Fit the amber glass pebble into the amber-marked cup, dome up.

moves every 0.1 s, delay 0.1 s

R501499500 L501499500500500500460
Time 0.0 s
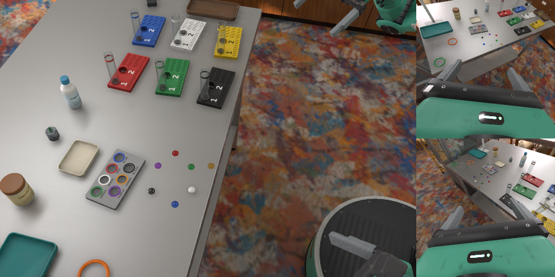C555 R558643433429552453441494581110e644685495 L534644290444558558575507566110e612686226

L498502508500500500460
L493507520500500500460
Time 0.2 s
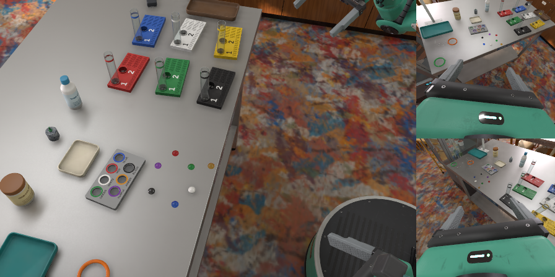C555 R558643433429552453441494581110e644685495 L534644290444558558575507566093e612686226

L488512531500500500460
L485517540500500501468
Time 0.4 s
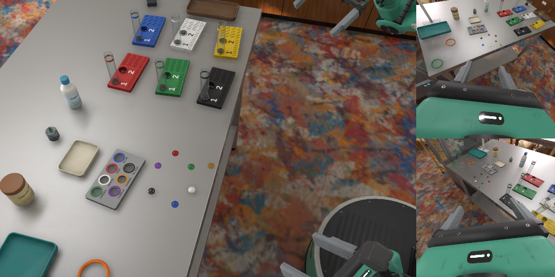C555 R558643433429553453441494581110e644685495 L531646296444559558575507566053e610685226

L483520545500500500500
L483521545
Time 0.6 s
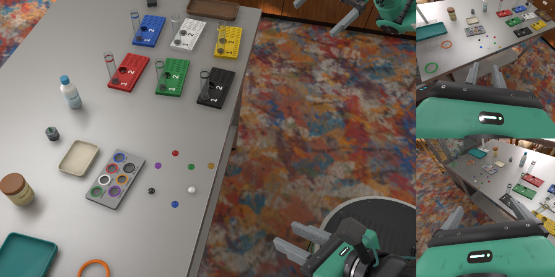C555 R558643433429553453441494581110e644685495 L527651305444559558575507566032e608683225

L484522545500500499500
L484522545e468464492
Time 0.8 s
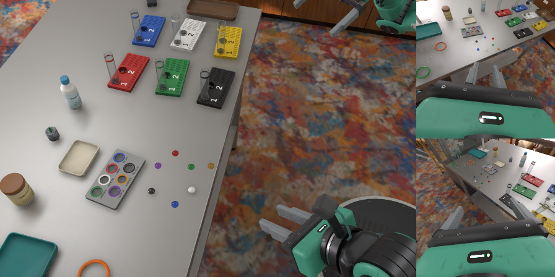C555 R558643433429553453441494581110e644685495 L523656315444559558575507566032e603678223

L485521541500500499500
L489518534500501498500
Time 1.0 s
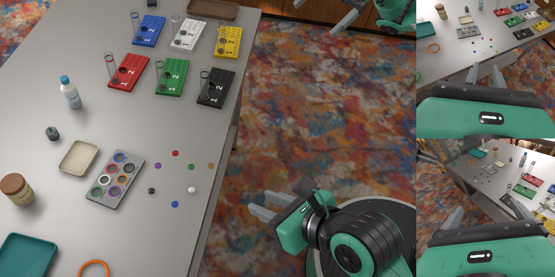C555 R558643433429553453441494581110e644685495 L519661325445560558575506566032e596670221

L491516529
L490517528500500499500e471501515
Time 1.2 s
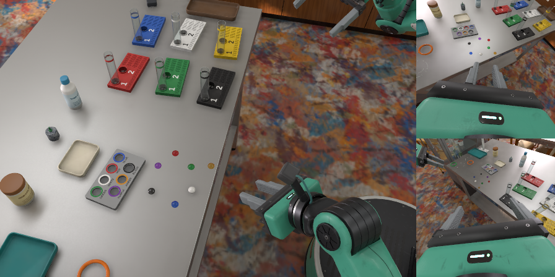C555 R558643433429553453441494581110e644685495 L517666332446561558576505565032e588662221

L489519530e472530528
L488521534500500499500e473542536
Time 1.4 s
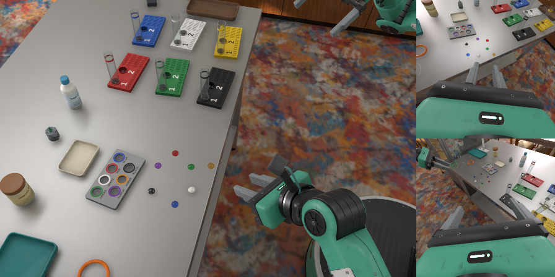C555 R558643433429553453441493581110e644685495 L514670338446562558575504566032e582661224

L487524537500501499500e476544541
L486527540500501498500
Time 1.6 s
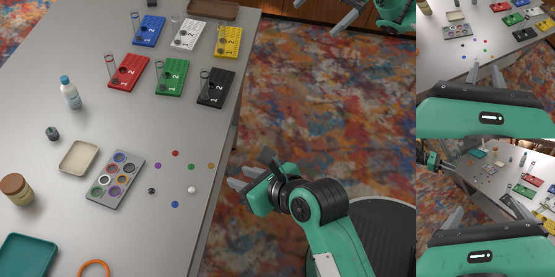C555 R558643433429553453441494581110e644685495 L511675345447562558575504565032e576670231

L486530540500500498500
L486533539500500498500
